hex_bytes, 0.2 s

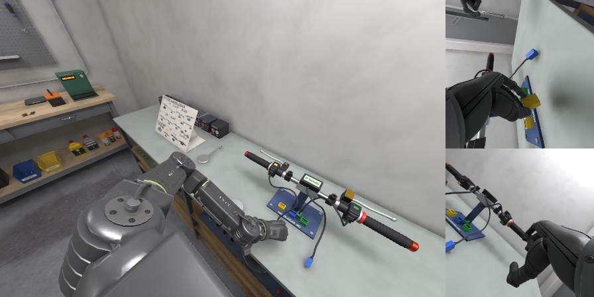R 385 532 15, 30 77 56, 37 -64 67, 31, tips 12 9 91, 13 69 91, 5 36 62, -8 34 55, -18 32 50. L 216 621 249, 34 74 58, -92 14 37, 13, tips 13 -22 105, 19 -51 106, 2 -43 107, -9 -36 47, -18 -35 43. Base. Head 43 40. Camera 691, 0 64 77, 100 0 0

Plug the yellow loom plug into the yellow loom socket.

8008008008008008009C68008008008008008008008008008008008008008008007107F38BE8936AC8DAFFF800800800800800800800800800800800800800800800800800800800800
